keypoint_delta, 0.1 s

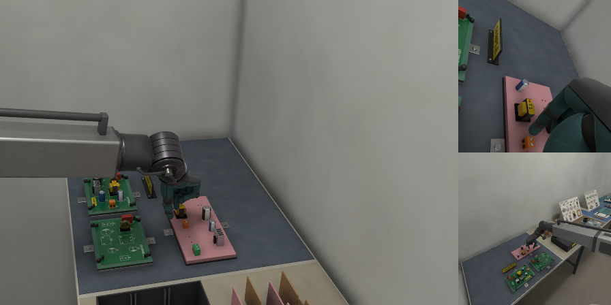R -77 682 1041, -1 100 0, 27 1 96, 9, tips 15 28 122, 15 67 123, 6 36 86, -8 32 78, -18 32 70. Base. Camera 758, 3 45 89, 100 -8 0

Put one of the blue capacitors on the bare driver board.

R561503507497501508508500493t500500500i499500500m500500500r500500499l500500501 B500500500
